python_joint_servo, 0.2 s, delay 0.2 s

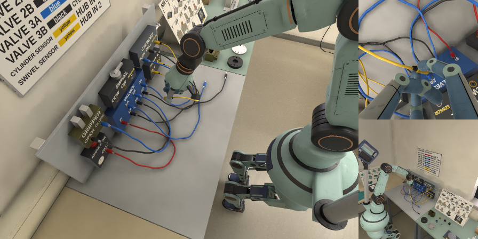R joints 2 8 108 14 38 -36, 492 19 191, 29 13 -95, 86 39 32, 18, tips 0 28 101, 11 1 143, -11 1 143. Torso joints 216. Base. Camera 312 435 787, 17 -49 -86, -94 -34 1
arm.servo_j([0.033, 0.144, 1.882, 0.241, 0.658, -0.627])
arm.gripper.move(0.018)
arm.move_thumb(0.000, 0.028, 0.101)
arm.move_index(0.011, 0.001, 0.143)
arm.move_middle(-0.011, 0.001, 0.143)
torso.move(0.216)
base.move(0.000, 0.000, 0.000)

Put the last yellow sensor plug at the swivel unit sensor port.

arm.servo_j([0.020, 0.257, 1.670, 0.072, 0.712, -0.196])
arm.gripper.move(0.014)
arm.move_index(-0.008, 0.000, 0.132)
arm.move_middle(0.009, 0.000, 0.132)
